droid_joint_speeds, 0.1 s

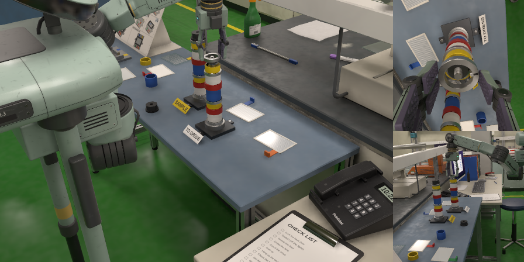R joints -75 117 71 91 67 107 -98, 668 206 279, 3 10 -100, -97 26 0, 55. Torso joints 613. Base. Camera -77 -907 843, 44 72 -53, 84 -55 -6

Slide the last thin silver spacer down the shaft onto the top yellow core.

[-0.04, -0.07, 0.05, 0.12, 0.05, -0.08, -0.04, 0.56, 0.000, 0.000, 0.000, 0.00]
